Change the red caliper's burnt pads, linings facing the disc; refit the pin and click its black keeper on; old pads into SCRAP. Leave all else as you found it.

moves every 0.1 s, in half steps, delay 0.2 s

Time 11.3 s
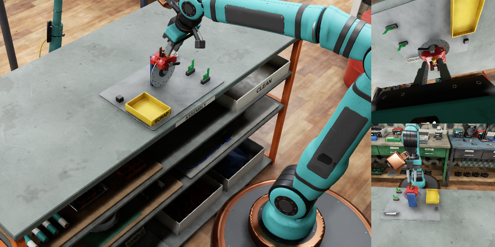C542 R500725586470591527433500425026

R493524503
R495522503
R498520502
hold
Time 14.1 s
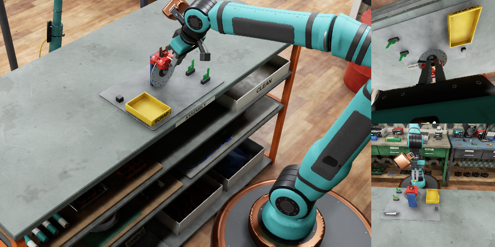C542 R503729576470591528433500426010

R399516465493498494500
R397528483493500494500
R400542508493500494500
R402554527493500494500
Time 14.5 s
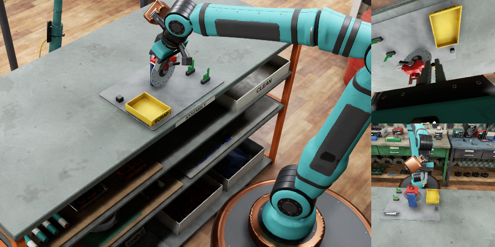C542 R489730569472593526433500426010

R404568542494500492500
R406578551494500492500
R417590551494500492500
R430596548493500494500
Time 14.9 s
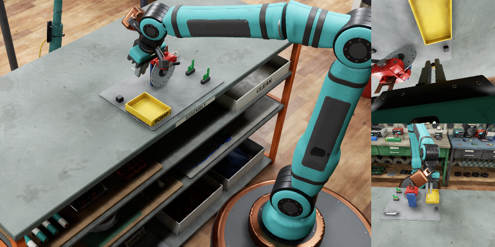C542 R473739573476594522433500426010

R446594539495500495500
R463584528497500497500
R478568517
R490550510
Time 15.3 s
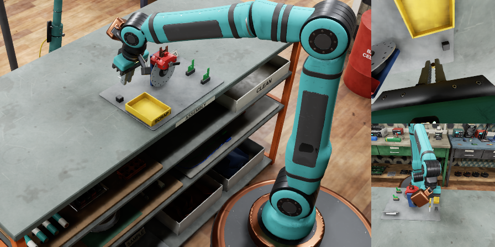C542 R462754580479596519433500426010

R497534505
R499524504
R502516502
R502508500
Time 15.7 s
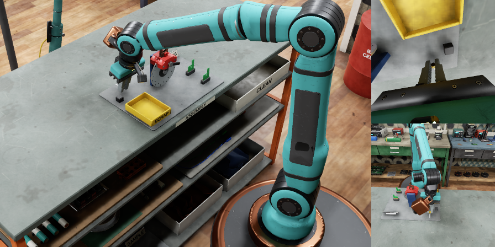C542 R460762582480596518433500426010

hold
hold
R502498498500500500515
hold
hold
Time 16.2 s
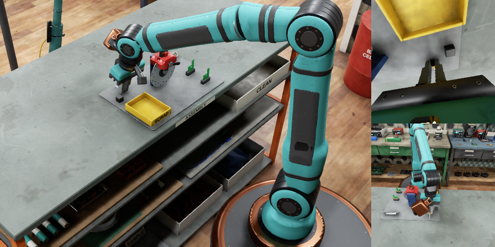C542 R460764582480596518433500426010

hold
hold
hold
R502482500
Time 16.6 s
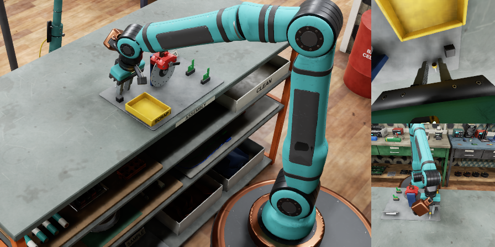C542 R460764582480596518433500426025

R502462498
R509434496502500502500
R521414490502500502519
R535392483505500505500
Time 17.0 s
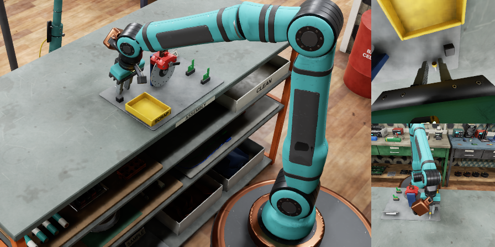C542 R460762582480596518433500426025

R551378475505500505500
R564370470506500508500
R575370468506500508500
R583378468508500508500
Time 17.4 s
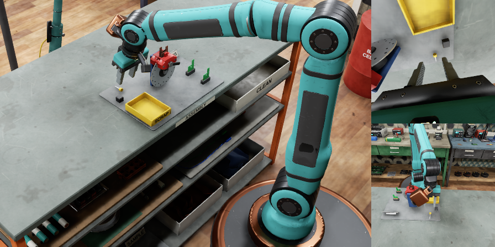C542 R464748580478595520433500426044

R587386470506500508500
R588402483506500508500
R588420502506500508500
R588442528
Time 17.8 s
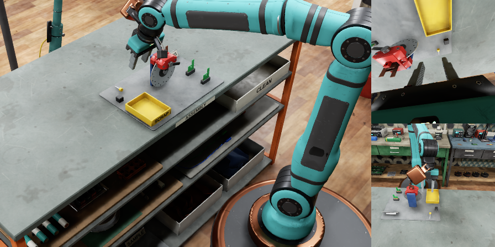C542 R475729575474594524433500426044

R585464550505500505500
R578488563
R563506566
R541518552
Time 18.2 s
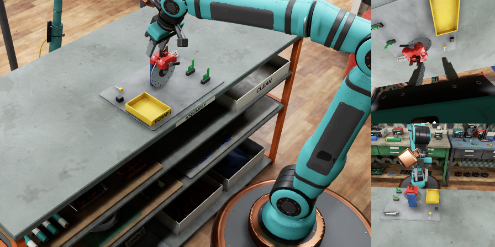C542 R489718578471592526433500426044

R522522538
R510518521
hold
hold
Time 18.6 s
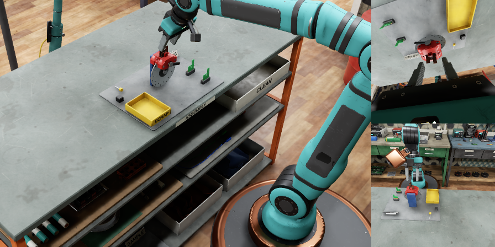C542 R496720587470591527433500426044

hold
hold
R495510503
R488522508
R485534513
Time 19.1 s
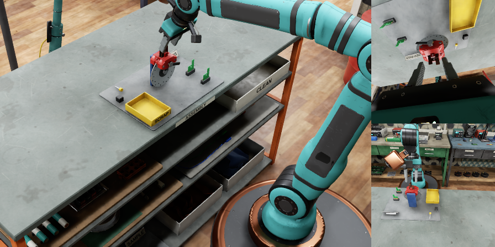C542 R497722588470591527433500426044

R485536513502500500500
R487534511
R490528508
R495518505
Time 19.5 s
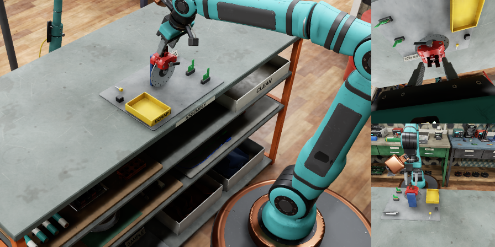C542 R495726589470591527433500426044

hold
hold
hold
R502498500500500500460
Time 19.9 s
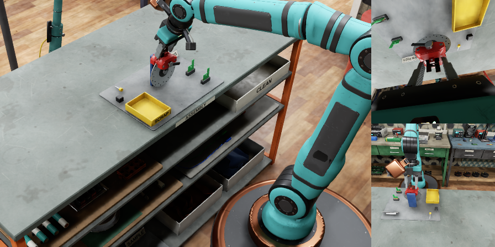C542 R493730591470591528433501426044

R502498498500500500460
R502498498500500500460
R500498498500500502490
R500498498500500502490
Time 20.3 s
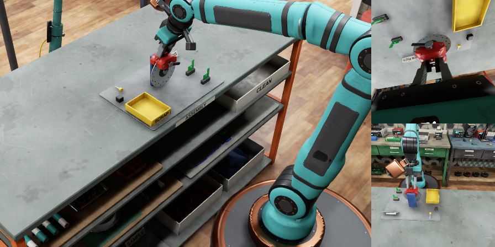C542 R493730591470591528433501426030

R500498500500500500490
R502498500500500500500
hold
hold
hold
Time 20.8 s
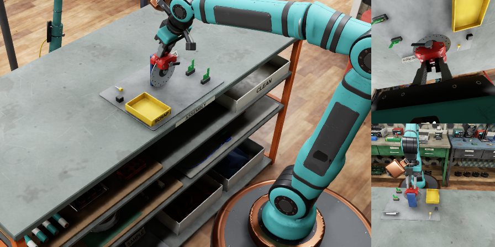C542 R493730591470591528433500426029

hold
R500486498
R500472498
R500456498
R500446498
R497440493
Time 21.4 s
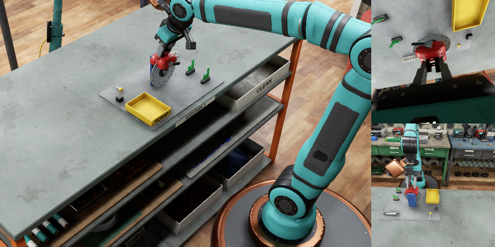C542 R493729591470591527433500426029

R493440484
R480454461502500502500
R467472439503500505500
R455490418506500508500
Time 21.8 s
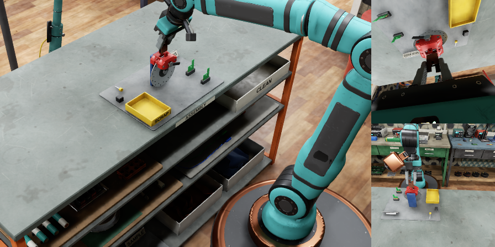C542 R493720590470591528433500426029

R449502406510500510500
R451518407511500513500
R456534412511500513500
R465552427509498514500
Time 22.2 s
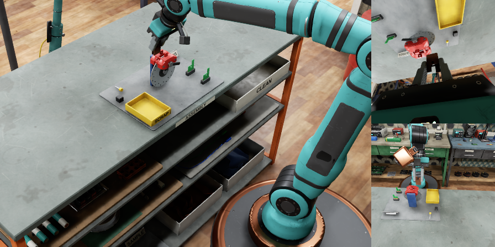C542 R487717580467589531433501426029

R473570437509498514500
R482590451511498515500
R490604461511500515500
R496606470511500513500
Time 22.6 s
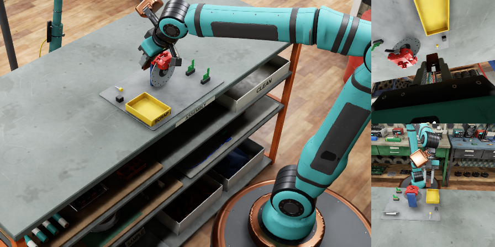C542 R480724568461585536433500426029

R499598475508500510500
R502578482
R501556486
R502532490
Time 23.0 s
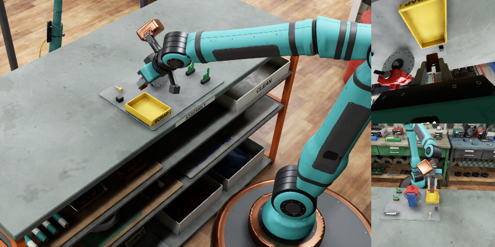C542 R479740562455580541433500426029

hold
hold
hold
hold
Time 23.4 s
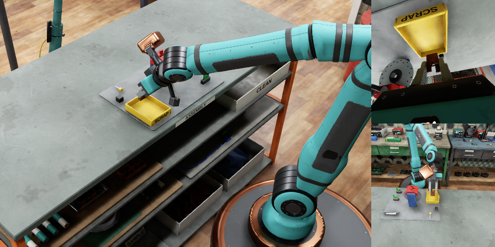C542 R479748561454579541433500426029

R502512500507500506500
R504524499511498513500
R504536499515498516500
R505538497513498515500
R503536497510498510500
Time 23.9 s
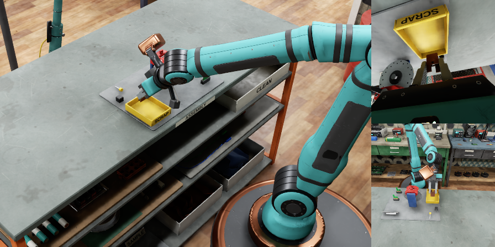C542 R479749561453577543433500426029

R503530497
hold
R502508498
hold
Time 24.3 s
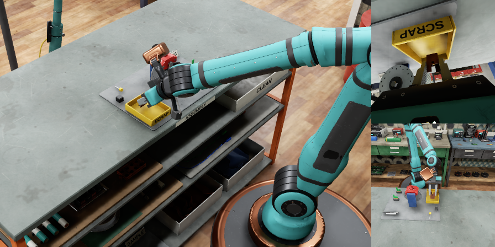C542 R479755560447571547434501425029

hold
hold
R500498500500500500517
hold
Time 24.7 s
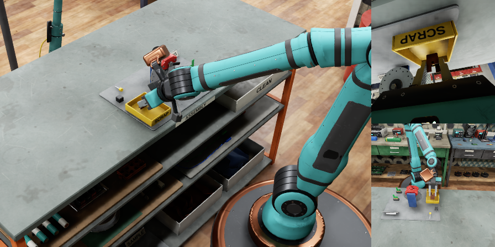C542 R479757560447570547434501425029

hold
hold
hold
hold
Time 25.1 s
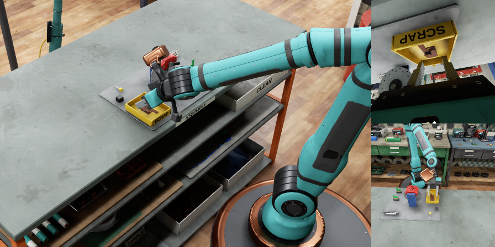C542 R479757560447571547434501425046

R510486492
R518474486498504500500
R528452478497510497500
R530434476493520494473
R536420488488534489500
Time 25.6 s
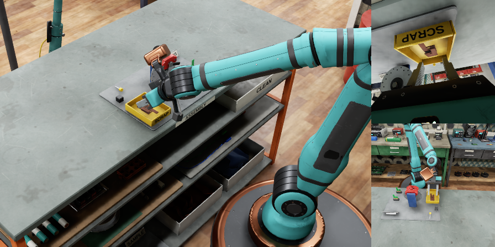C542 R480755559448571547433500426046

R542416503481548485500
R559426530473564482500
R578442555466578480500
R597460579457592480500
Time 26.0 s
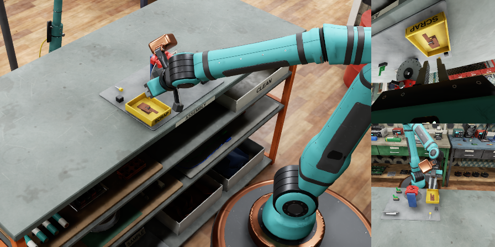C542 R486743558460576551421499439019

R609472597453600483500
R612478601449602490500
R610482601450600495500
R607486596452596502500
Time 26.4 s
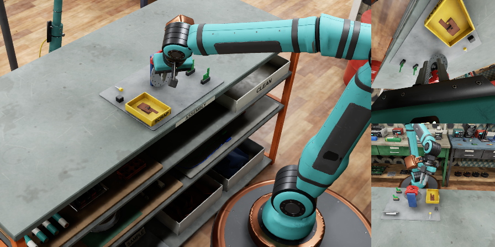C542 R500737570491590543402498482019

R604490593455592508500
R600496592459588511500
R596510592464580514500
R591528588470570514500
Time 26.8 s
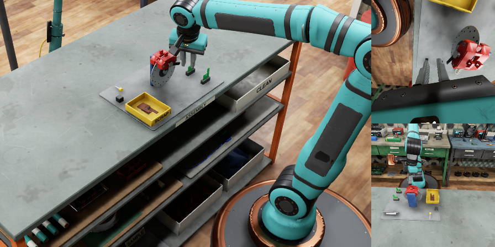C542 R516735585505598519405499532019

R575546575481550512500
R559560558488532508500
R537560537
R522550519
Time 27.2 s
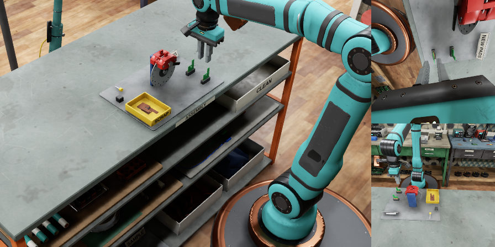C542 R529739597501600502422500563019

R510530509
R506516501
hold
hold
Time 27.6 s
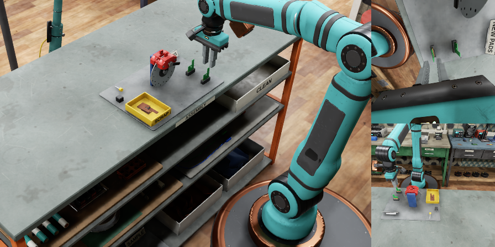C542 R532747601500600500425500566019

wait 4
R498498498
hold
hold
hold
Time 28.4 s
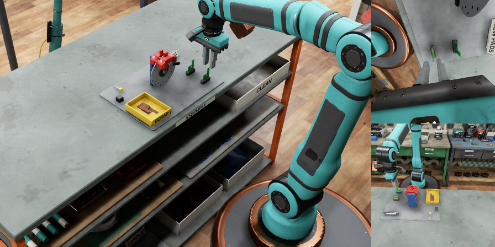C542 R532748601500600500425500566019

R500506498
R500516498500502500500
R500526500
R500528500
R502528498
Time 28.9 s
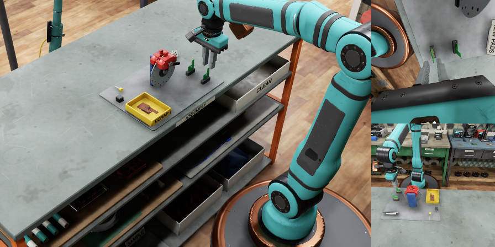C542 R532749601500600500425500567019

R502524498
hold
hold
hold
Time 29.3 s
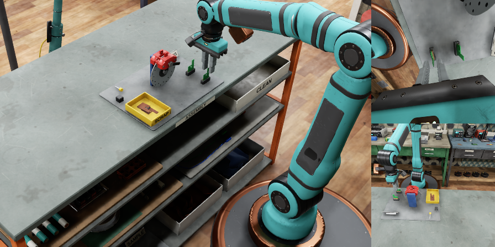C542 R532753601500600500426500567019

R500500498500500500481
hold
hold
hold
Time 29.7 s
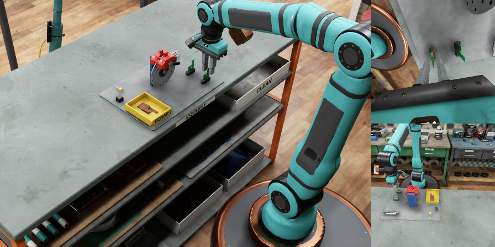C542 R532754601500600500426500567014

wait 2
R500486498
R500470498
R502448498
R500426500
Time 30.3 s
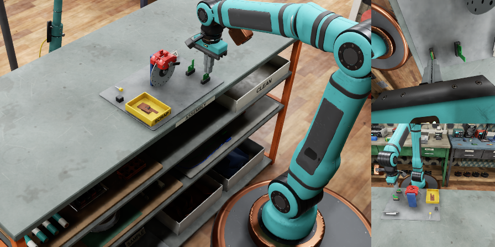C542 R532754601500600500426500567001

R494400501
R484376500
R475362501
R469360499
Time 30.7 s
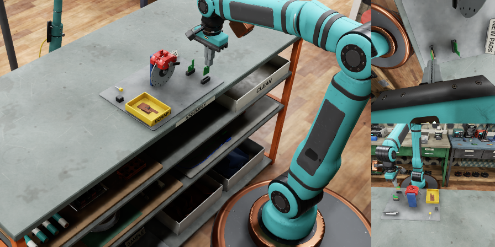C542 R532745601500600500426500567001

R460368495
R451382491
R438402484
R423422478
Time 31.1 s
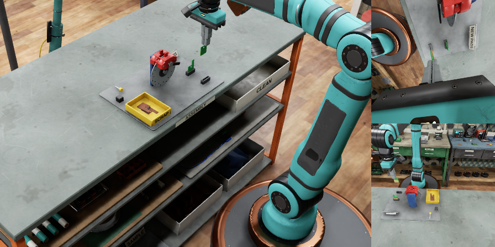C542 R527724601500600500426500567001

R406446470
R393466463
R390486459
R394502460
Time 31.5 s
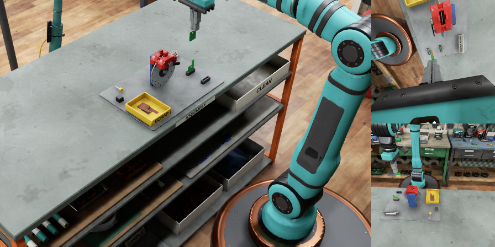C542 R516710599501600500426500567001

R417524467
R442542475
R469548485
R487544493
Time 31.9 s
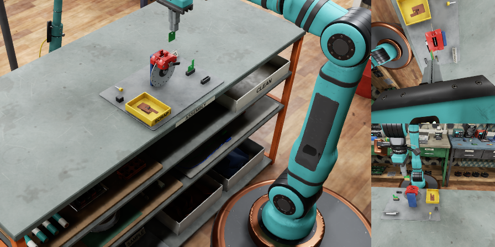C542 R500710593501600500426500567001

R497530497
hold
hold
hold
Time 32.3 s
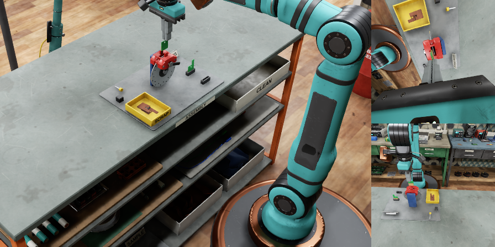C542 R496717591501600500426500567001

hold
hold
R500502498
R500508498
R500512498
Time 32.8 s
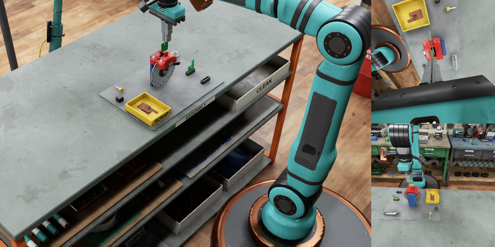C542 R496718591500600500426500567001

R502512498
R502512498
R502512498502498500500
R502514498
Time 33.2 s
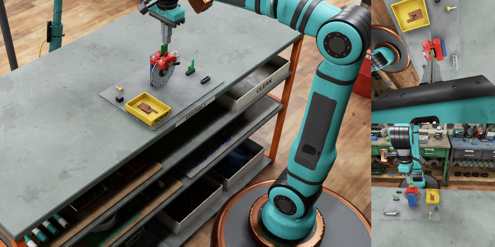C542 R496720591500600500426500567001

R502514498
R502514500
R502512500
R502512500
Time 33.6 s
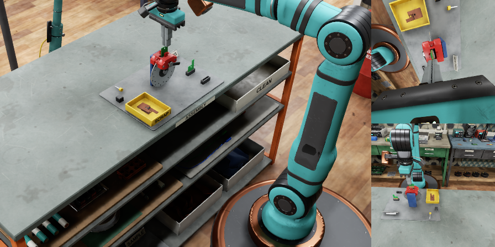C542 R496722591500600501425500566001

R502512498
R500516498
R500514498
R500514498
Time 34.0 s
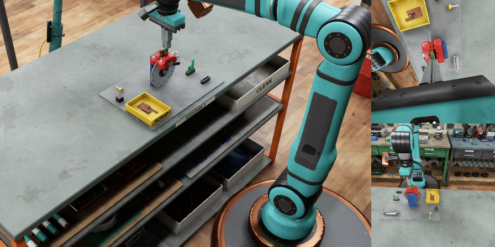C542 R496724591500600501425500566001

R502512500
R502510500
hold
hold
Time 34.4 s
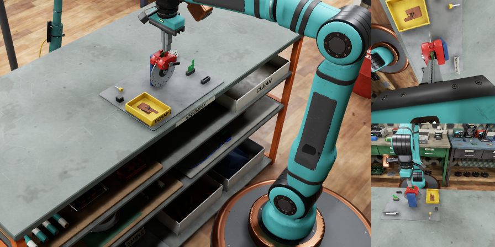C542 R496727591500600501425500566001

hold
R502498498
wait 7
R502498498500500500514
hold
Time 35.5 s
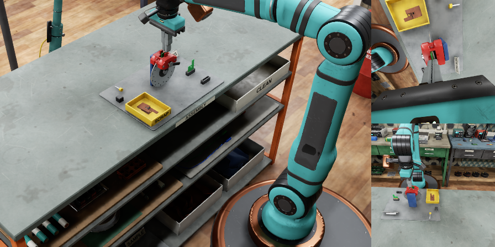C542 R496727591500600501425500566001

hold
hold
hold
hold
